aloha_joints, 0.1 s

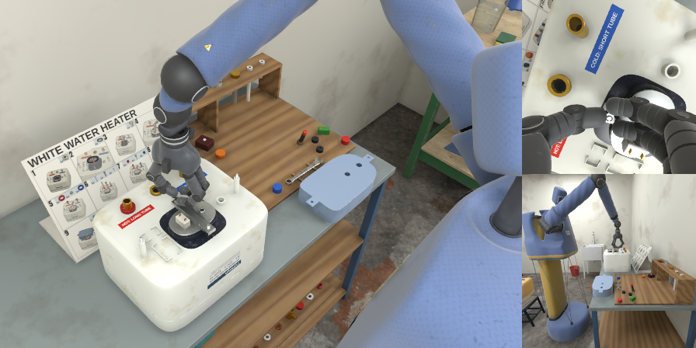R joints 126 6 -126 109 -50 24 -16, 676 86 238, 0 0 -100, -90 -44 -1, 2, tips 0 -14 159, 15 6 158, -15 15 161. Torso joints 706. Base. Camera -12 527 1113, 50 -52 -70, -67 -74 7
[2.194, 0.111, -2.191, 1.894, -0.877, 0.421, -0.284, 0.01, 0.000, -0.014, 0.159, 0.015, 0.006, 0.158, -0.015, 0.015, 0.161, 0.706, 0.000, 0.000, 0.000]

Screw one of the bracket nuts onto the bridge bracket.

[2.159, 0.135, -2.137, 1.894, -0.944, 0.402, 0.126, 0.00, 0.000, -0.009, 0.155, 0.015, 0.005, 0.158, -0.015, 0.007, 0.158, 0.705, 0.000, 0.000, 0.000]
